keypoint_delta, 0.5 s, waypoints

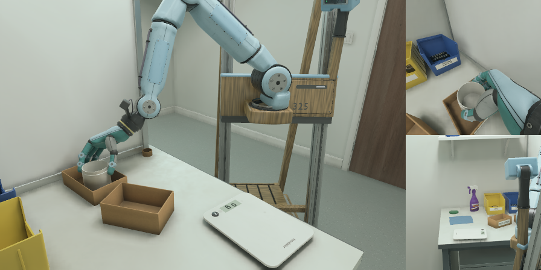R -299 402 728, -8 77 -63, -99 0 13, 69, tips 15 5 125, 21 89 126, 4 90 126, -13 85 121, -28 87 109. Camera 467, 1 37 93, 100 -1 0

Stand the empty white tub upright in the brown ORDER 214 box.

R500507500504499499495499500t500499500i500501500m500501500r500502500l500501500
